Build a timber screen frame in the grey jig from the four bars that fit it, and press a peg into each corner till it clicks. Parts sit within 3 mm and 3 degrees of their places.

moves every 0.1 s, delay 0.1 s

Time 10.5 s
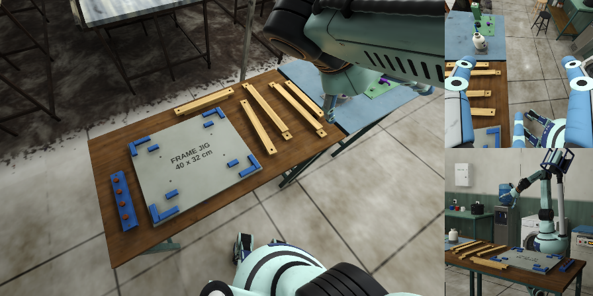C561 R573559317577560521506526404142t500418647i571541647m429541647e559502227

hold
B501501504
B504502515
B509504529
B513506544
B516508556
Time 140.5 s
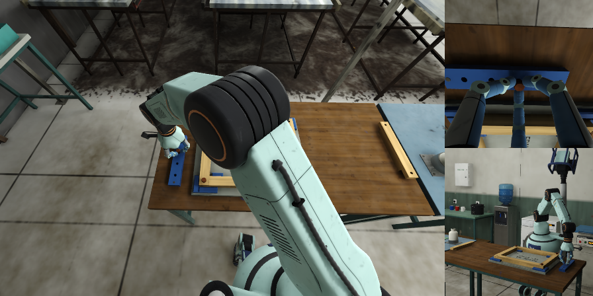C561 R456656334501600501549499587013t500486645i513507646m487507646e506542284

hold
R500492500
R501483500t500510495
R506470501501500501500
R514462503503500503500
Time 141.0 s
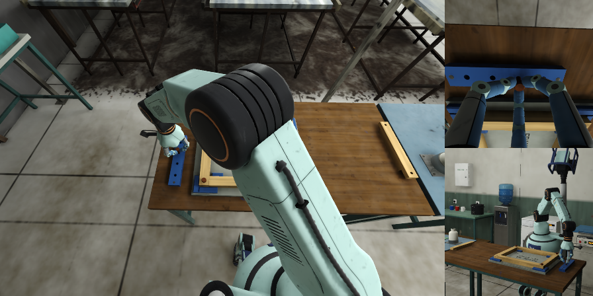C561 R456653334500600501549499587012t500487645i513507646m487507645e507540283

R529466508508500506500
R542478511512500508500
R549489513513500508500
R551496514513500507500
R552500515511500504500
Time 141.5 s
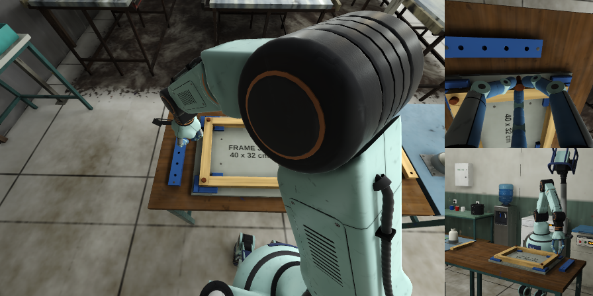C561 R473639339489598516550491586012t500487645i513507646m487507645e523524276

R551500514509501501500
R551500515506501499500
R551500515504501497500
R551500516502501496500
R550500516501501496500
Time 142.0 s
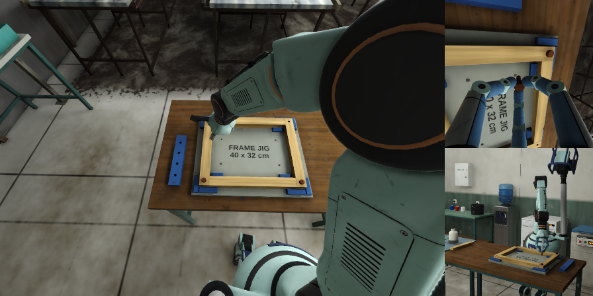C561 R501638347487594531551480584012t500487645i513507646m487507645e537518273

R550500515501501496500
R551500515501501495500
R551500516501501495500
R551500516501501496500
R551500516500500496500
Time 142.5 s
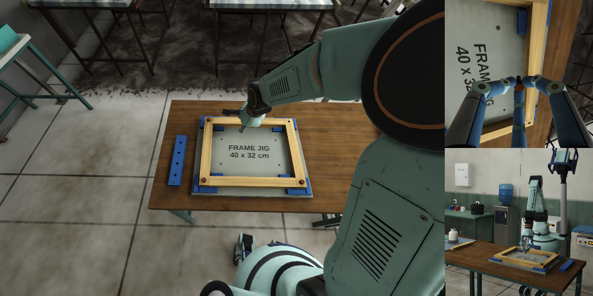C561 R528638355494594533550475583012t500487645i513507646m487507645e547518275

R551500516497501496500
R551500516494501496500
R551500517490500496500
R550500517487500497500i484493492
R550501517485501498500
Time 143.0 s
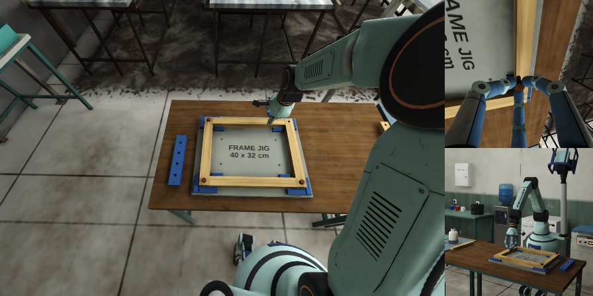C561 R556638363500597524549479585012t500487645i513507646m487507645e556522282

R545503515485500499500
R537505512487500500500
R522508507492500500500
R508511503497500500500
R501508501
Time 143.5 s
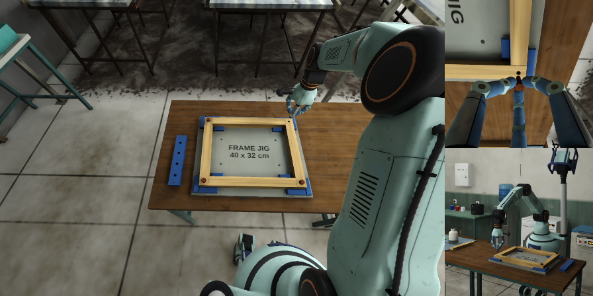C561 R577640369500600501549499587012t500487645i513507646m487507645e565535294

hold
R500500500
hold
R500501500t500513493i481491488m518491489
R499504499503501498500t500519489i474486481m525486482
R499507497505501497500i473486480m526486481
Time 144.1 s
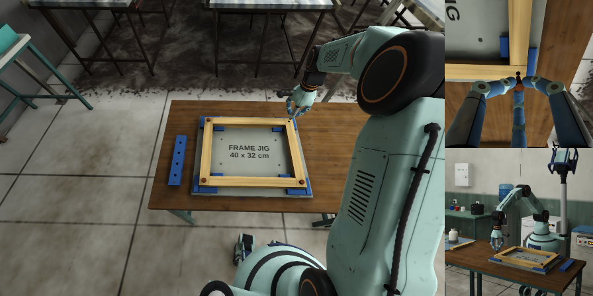C561 R578642370500600500549500587012t500487645i512507646m487507645e565537295

R499507497504500498500t500519489m527486481
R500507499
R500509500
R500510500
R500510500
